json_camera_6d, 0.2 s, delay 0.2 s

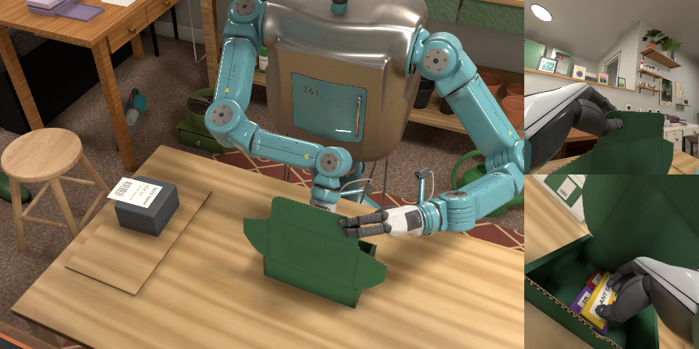R 130 185 1211, 3 73 68, -42 63 -66, 39, tips 16 20 125, 22 74 125, 5 75 125. L 163 98 1019, -92 17 36, 35 -7 93, 0, tips 19 -41 124, 23 -56 127, 4 -50 124. Base. Camera 1728, -2 -73 -68
{"right": {"position": [0.130, 0.185, 1.211], "rotation": [0.906, 0.269, -0.328, -0.423, 0.626, -0.655], "gripper": 0.039, "thumb": [0.016, 0.020, 0.125], "index": [0.022, 0.074, 0.125], "middle": [0.005, 0.075, 0.125]}, "left": {"position": [0.163, 0.098, 1.019], "rotation": [-0.189, -0.982, -0.007, 0.353, -0.075, 0.933], "gripper": 0.000, "thumb": [0.019, -0.041, 0.124], "index": [0.023, -0.056, 0.127], "middle": [0.004, -0.050, 0.124]}, "base": [0.000, 0.000, 0.000]}

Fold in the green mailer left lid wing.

{"right": {"position": [0.130, 0.188, 1.215], "rotation": [0.906, 0.273, -0.325, -0.423, 0.623, -0.658], "gripper": 0.041, "thumb": [0.015, 0.019, 0.125], "index": [0.021, 0.074, 0.126], "middle": [0.005, 0.075, 0.125]}, "left": {"position": [0.170, 0.101, 1.041], "rotation": [-0.101, -0.964, 0.244, 0.271, 0.210, 0.939], "gripper": 0.000, "thumb": [0.015, -0.053, 0.119], "index": [0.020, -0.040, 0.120], "middle": [0.004, -0.049, 0.123]}, "base": [0.000, 0.000, 0.000]}
